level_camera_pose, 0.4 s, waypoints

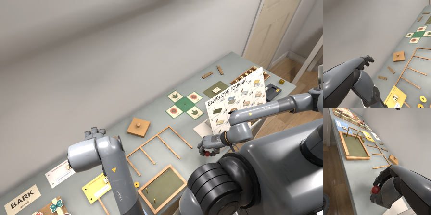R 207 904 457, -1 100 0, -97 -1 25, 20, tips 17 28 123, 25 65 124, 6 65 124, -14 42 56. L -222 671 342, 0 100 0, 31 0 -95, 96, tips 17 37 107, 32 -130 106, 6 -131 107, -20 -130 104. Base. Camera 964, -1 77 64, 100 2 0
R552726364499600500403499525020t500500500i500500500m500500500r500500500 L444668336500600500531500405096t500500500i500500500m500500500r500500500 B500500500

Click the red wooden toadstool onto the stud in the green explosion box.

R530694375499600500406500534006t501511497i500494498m500494498 Lt500500501
